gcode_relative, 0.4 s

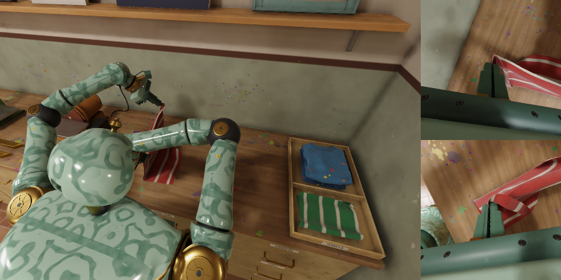R 396 132 152, 41 32 -85, 91 -12 39, 2. L 657 167 252, 41 -44 -80, -91 -21 -35, 2. Base. Camera -9 -299 738, 70 23 -68, 30 -95 -1

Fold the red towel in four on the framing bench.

T1 G91 G1 X2.1 Y-30.9 Z-4.8 A0.8 B0.6 C0.1 S1.2
T2 G91 G1 X1.1 Y-51.2 Z-3.1 A1.6 B-0.6 C0.4 S0.0
